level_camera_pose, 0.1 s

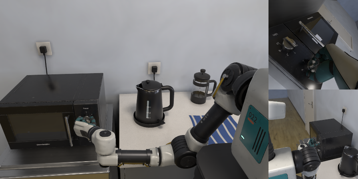R -223 551 746, -7 0 100, -98 20 -7, 19, tips 15 24 124, 15 71 125, 6 45 63, -10 43 56, -22 41 51. Camera 1595, 0 47 88, 100 0 0
R444638437493500600402520493019t500500500i500500500m500500500r500500500l500500500

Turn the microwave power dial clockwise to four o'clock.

R444638437493500600402518493004t502518495i503482495l501499501
